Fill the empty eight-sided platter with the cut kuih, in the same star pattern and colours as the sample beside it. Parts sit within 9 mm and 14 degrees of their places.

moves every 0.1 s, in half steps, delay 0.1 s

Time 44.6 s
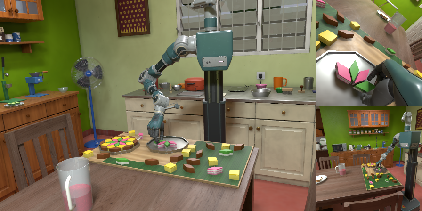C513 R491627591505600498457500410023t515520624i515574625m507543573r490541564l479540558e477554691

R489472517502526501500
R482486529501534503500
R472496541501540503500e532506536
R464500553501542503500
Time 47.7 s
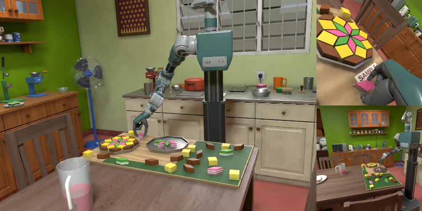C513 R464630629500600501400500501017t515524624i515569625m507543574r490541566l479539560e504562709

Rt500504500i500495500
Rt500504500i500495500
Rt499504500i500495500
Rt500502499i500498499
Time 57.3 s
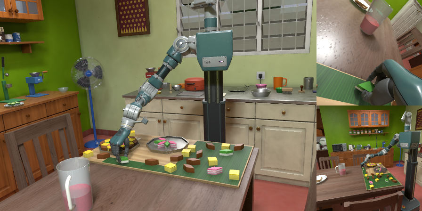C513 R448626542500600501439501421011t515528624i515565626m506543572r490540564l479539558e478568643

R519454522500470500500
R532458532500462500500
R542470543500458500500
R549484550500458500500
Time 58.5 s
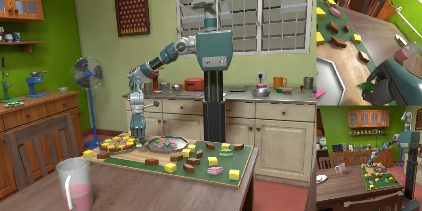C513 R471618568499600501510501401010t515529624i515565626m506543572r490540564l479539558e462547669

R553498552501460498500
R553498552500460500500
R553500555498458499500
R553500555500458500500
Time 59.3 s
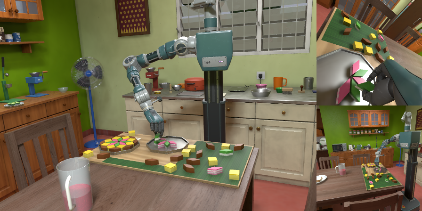C513 R491618589499600500562501422010t515529624i515565626m506543572r490540564l479539558e456529674

R551504551500458500500
R546506548500460500500
R538510538501460498500
R526512526500462500500
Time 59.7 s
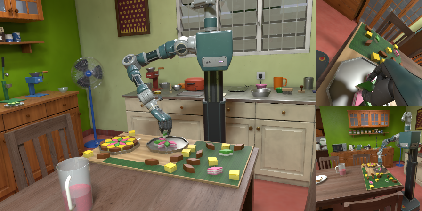C513 R501619600499600500584501445010t515529624i515565626m506543572r490540564l479539558e456528675

R516508512500474500500
hold
hold
hold
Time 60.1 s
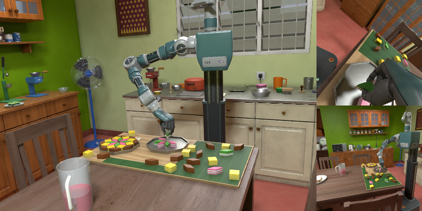C513 R503620601499600500589500455010t515529624i515565626m506543572r490540564l479539558e456530675

hold
R500506500
R497516501502498501500
R497526501
R500534500
R502532501
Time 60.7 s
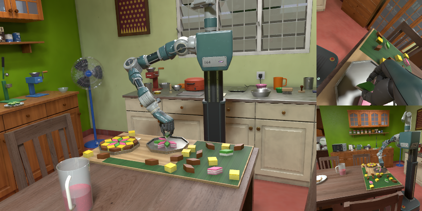C513 R502623601499600501590501456010t515529624i515565626m506543572r490540564l479539558e457533675

R502526501
R502512501
hold
hold
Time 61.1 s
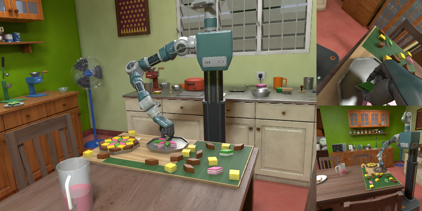C513 R502629601499600501590501456010t515529624i515565626m506543572r490540564l479539558e459538675

R503500499t500502500
R504502500t500501500i500499500
Rt500499500i500501500
R503502502t500499500i500502500
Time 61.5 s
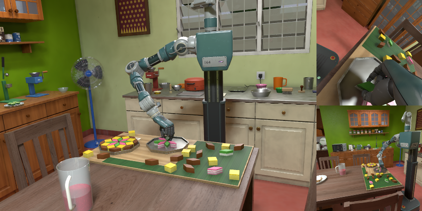C513 R502629601499600501590501456011t515528625i515565626m506543572r490540564l479539558e459538675

R502500501t500498500i500502500
R502496501t500497500i500503500
R503480499t500494500i500507500
R504464498t500490500i499511500m500500502r500500501l500500501
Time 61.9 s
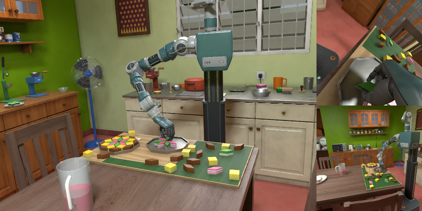C513 R502629601499600501590501456014t515526625i515567626m506543572r490540564l479539558e459538675

R508458491500510500500t500493500i499508500r500500502
R513462480500520500500i500504499l500500501
R522474462500530500500m500500501l501500501
R532486442499534502500
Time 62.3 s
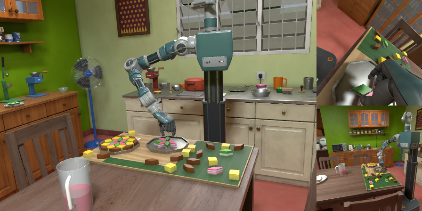C513 R503622599499600501587501450027t515518625i515577626m506543573r490540565l478539559e457533675

R544496419498538499500
R551498404498540499500
R553498396500540500500
R553498396499540502500
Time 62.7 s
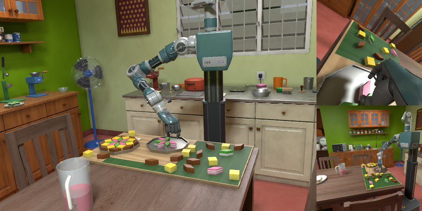C513 R512620582500600500570501428028t515518625i515577625m506543574r490540566l479539559e465551668

R553500396499540502500
R553500396497540501500
R553500396498540499500
R553498396500540500500
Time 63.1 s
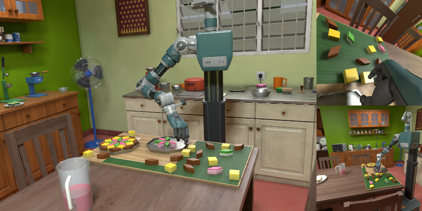C513 R521620563499600500551501414028t515518625i515577625m506543574r490540566l479539559e476566658

R553498396499540502500
R553500396499540502500
R555500397499538502500
R555500397499538502500
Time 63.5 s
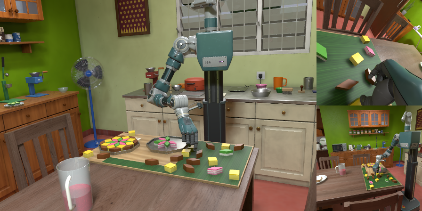C513 R531620542499600500525501403028t515518625i515577625m506543574r490540566l479539559e494579641

R555500397499538502500
R555502397499540502500e576492401
R553508401499540502500e555472397
R547514407497540501500e558466404
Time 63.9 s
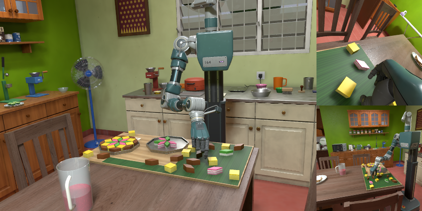C513 R544620519499600501496501400028t515518625i515577625m506543574r490540566l479539559e514579617

R536516428498538499500
R527514453500536500500
R514510478499524502500
hold
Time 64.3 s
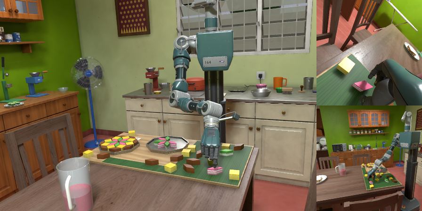C513 R549623506499600501473500404028t515518625i515577625m506543574r490540566l479539559e524576607

hold
R501498503500500500500
hold
hold
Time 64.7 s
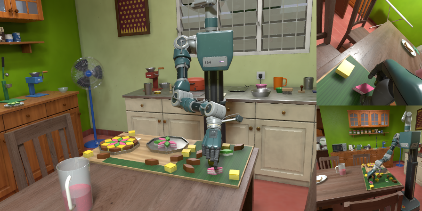C513 R550623505498600500469500405028t515518625i515577625m506543574r490540566l479539559e526575606

R499514502500498500500t500506499i500496500
R496528500
R494534501500498500500t500505500i500496500
R499526502498498499500t500503500i500496500
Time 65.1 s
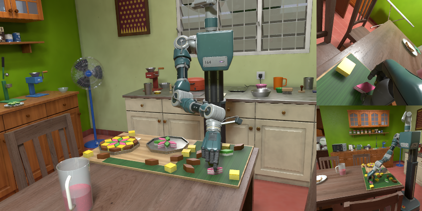C513 R549627505498600500469500405021t515522624i515574625m506543574r490540566l479539559e526575606

R501514503t500503500i500496500
Rt500503500i500496500
R502500501t500503500i499496500
Rt500503500i499496500
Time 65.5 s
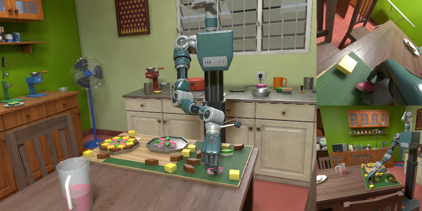C513 R549630505499600500470499405015t515526624i515569625m506543574r490540566l479539559e526576606

Rt500504500i500496500
Ri500495500
R503496502t500499500i500499500
R503494502t500501499i500498499m500500499r500500499
R502488501t500503499i500497499l500500499
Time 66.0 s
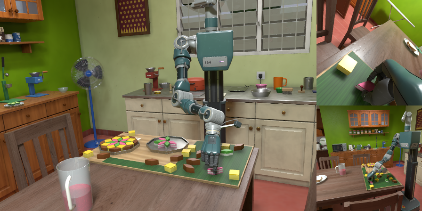C513 R549629505499600500470499405013t515527624i515566626m506543574r490540566l479539559e526576607

R501480503m500500498r500500498
R495468511500496500500l500500499
R492460524502490501500l500500499
R481456545503486499500
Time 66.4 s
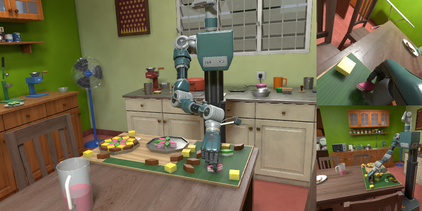C513 R549625506499600500472499404011t515528624i515566625m506543572r490540564l479539558e524577608

R474458564503482499500e436514545
R464470588503482499500e416512563
R459482604504480500500e411510579
R454494615504480500500e415508591
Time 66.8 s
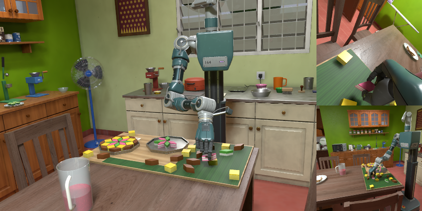C513 R543618519499600501483501401011t515528624i515565625m506543572r490540564l479539558e509579620

R454498615504480500500
R454500615504482500500
R453500612506482499500
R455500613506480499500
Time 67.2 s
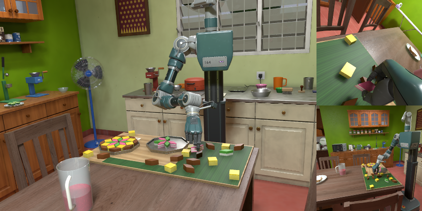C513 R533617542499600504496504400011t515528624i515565625m506543572r490540564l479539558e494579640

R455500613504480500500
R455500613504480500500
R455500613504482500500
R456500612504482500500e421414592
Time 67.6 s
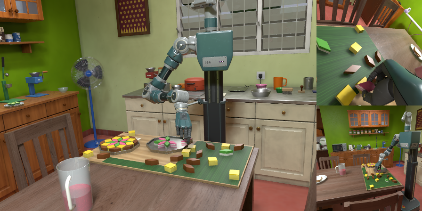C513 R525618562498600506508506401011t515529624i515565625m506543572r490540564l479539558e482572656

R456500612503482502500
R456504607503480502500
R462508599504480500500
R471510576504482500500
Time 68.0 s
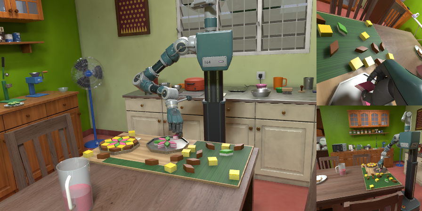C513 R515618584497600508521508403011t515529624i515565625m506543572r490540564l479539558e468554673

R482512552503484499500
R490510527503488499500
hold
hold
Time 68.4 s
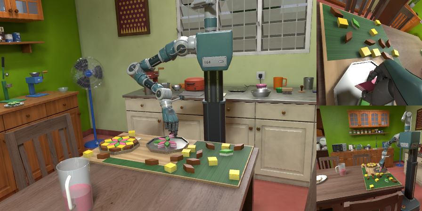C513 R510620596496599510532511406011t515529624i515565625m506543572r490540564l479539558e461539678

R503498499
hold
R502502501497500505500
R500510504491498511500
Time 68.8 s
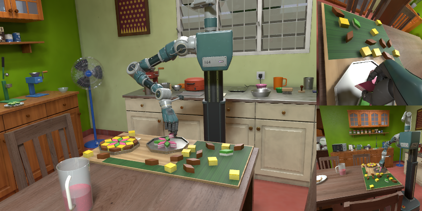C513 R510620596496599510532511406011t515529624i515565625m506543572r490540564l479539558e461539678

R499520506491498511500
R499530506494498506500
R501534503
R502530501
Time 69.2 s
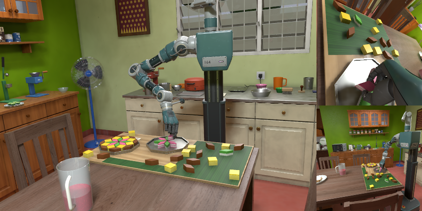C513 R509625597490599505533508406011t515529624i515565625m506543572r490540564l479539558e463542680

R502520501
hold
hold
hold
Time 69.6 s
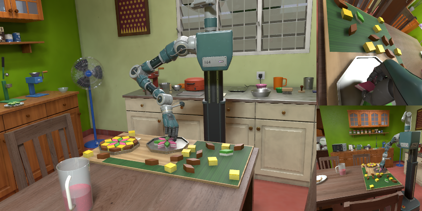C513 R509628597490599505533508406011t515529624i515565625m506543572r490540564l479539558e465545681

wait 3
R501500498
hold
hold
R502498501
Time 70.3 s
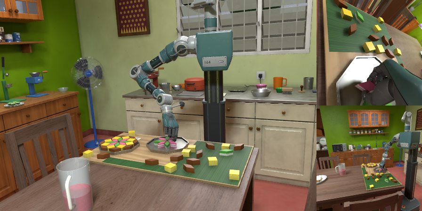C513 R509628597490599505533508406011t515529624i515565625m506543572r490540564l479539558e465545681

hold
Rt501502500
R502502501t500501500i500499500
Rt500499500i500501500
R502504501t500498500i500502500
Rt500498500i500502500
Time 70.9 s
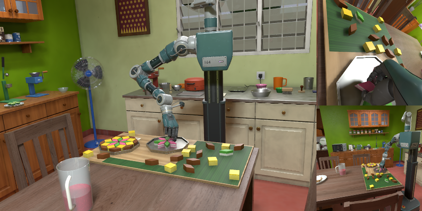C513 R509628597490599505533508406012t515528624i515566625m506543572r490540564l479539558e465545681

R502500501t500497500i500503500
R502494501t500494500i500506500m500500501r500500501l500500501
R502480501t500492500i500508500
R504466500t500493500i500507500m500500502r500500502l500500501
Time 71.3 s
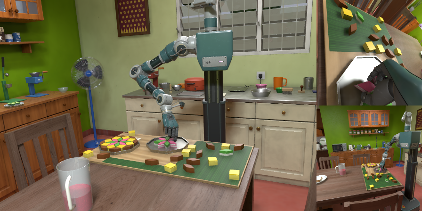C513 R509628597490599505533508406019t515523624i515571625m506543572r490540564l479539558e465545681

R510460495l500500501
R520466487498500499500
R535478475
R552490462499500497500
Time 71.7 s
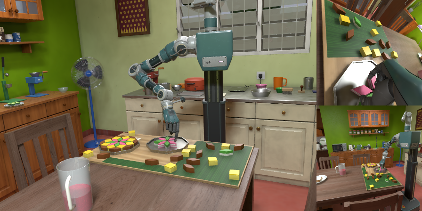C513 R512621595491599504533507406027t515518624i515576625m506543574r490540566l478539559e464544679

R571498447498500496500
R580500439
R588500435499502497500
R589500433499502497500
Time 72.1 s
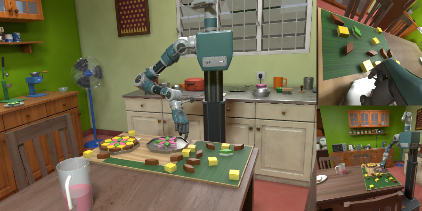C513 R525621585492600503533506406027t515518624i515576625m506543574r490540566l478539559e471558674

R589500433498500496500
R588500435
R588498435497500498500
R588498435497500498500
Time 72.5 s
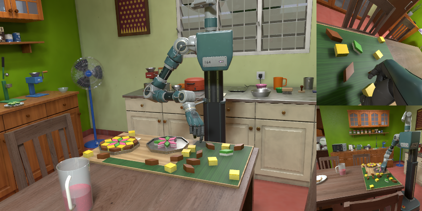C513 R543621571494600503533504406027t515518624i515576625m506543574r490540566l478539559e486574661

R588500435498500496500
R588500435498500496500
R584506437
R579512441498500496500
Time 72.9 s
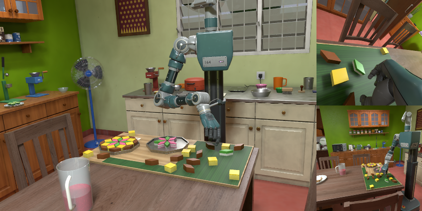C513 R562621556497600501533502406027t515518624i515576625m506543574r490540566l478539559e505584643

R563516457
R542514470498500496500
R521508485
hold
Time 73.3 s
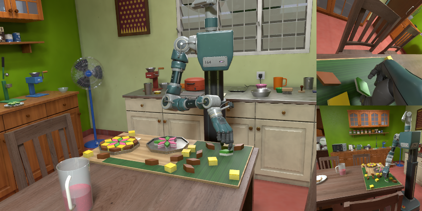C513 R572624549499600500533501406027t515518624i515576625m506543574r490540566l478539559e513586637

hold
hold
hold
R501514503t500504500i500497500
R501528503t500506500i500495500
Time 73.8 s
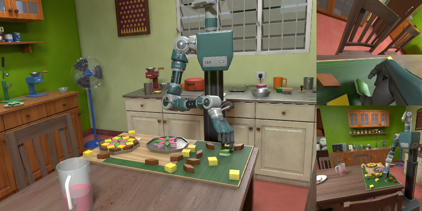C513 R572624549499600500533500406027t515518624i515576625m506543574r490540566l478539559e513586637

R500532504
R502524501t500504500i500495500
R502514501t500503500i500495500
Rt500503500i500495500
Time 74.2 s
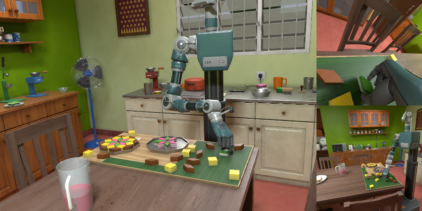C513 R571630549499600500533501406018t515524624i515571625m506543574r490540566l478539559e513586638

Rt500503500i500495500
Rt500504500i500495500
Rt500504500i500495500
Rt500499500i500499500
R502498501t500501499i500498499m500500499r500500499
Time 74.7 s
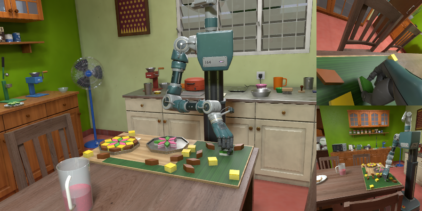C513 R571630549499600500533500406012t515527625i515565626m506543574r490540566l478539559e514586638

R502496501l501500499
R502488501t500504499i500497499m500500498r500500498
R499480502t500504500
R492468505503502502500l500500499
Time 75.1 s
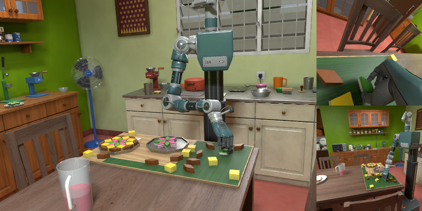C513 R571628549499600500533500406012t515527624i515564625m506543572r490540564l479539558e514586638

R484460511508502503500t500503500i500497500
R468456520513500506500m500500499
R451460533516500505500e455486496
R430464544517500506500
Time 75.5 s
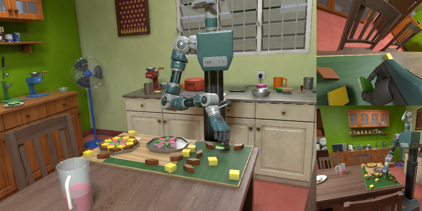C513 R565620553496600507532508406011t515528624i515564626m506543571r490540564l479539558e509584637

R417470554517500506500
R410482557519500507500
R411494560519500507500
R410500557519500507500
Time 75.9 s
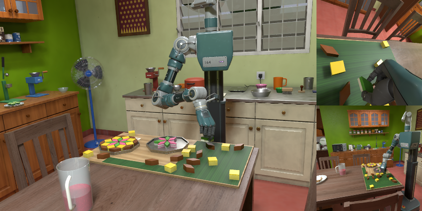C513 R547616564492598519531521407011t515528624i515564626m506543571r490540564l479539558e495580643

R410502557519500507500
R410502557517500506500
R412502558517500506500
R414504555517500506500
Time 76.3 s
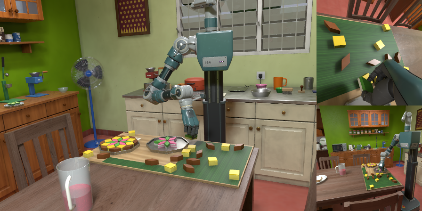C513 R531616575489595530530532410011t515528624i515564626m506543571r490540564l479539558e486575649

R422508550519500507500
R439512537519500507500
R460514527517500506500
R481508512512500503500
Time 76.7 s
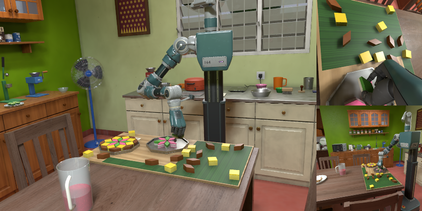C513 R515618585485589542528545415011t515528624i515564626m506543571r490540564l479539558e476567656

R494504506
hold
hold
hold
hold
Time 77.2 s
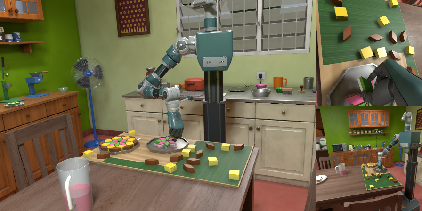C513 R514619585484588545528548417011t515528624i515564626m506543571r490540564l479539558e476566656

hold
R503500502
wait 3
R501506503499500502500
R499514506497498501500
R498526511
R499532513
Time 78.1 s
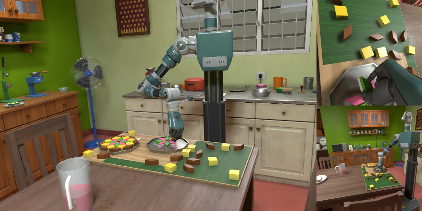C513 R514620586484588544528547416011t515528624i515564626m506543571r490540564l479539558e476566657

R500530512
R500524507
R500512504
hold
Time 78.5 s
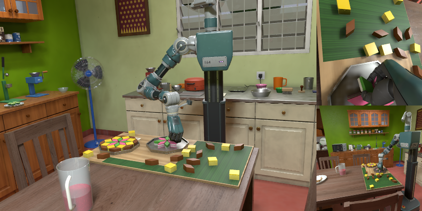C513 R513626588484588544529547416011t515528624i515564626m506543571r490540564l479539558e476567660

R502500501
hold
hold
R502500501t500501500i500499500
R502504504t499500500i500499500
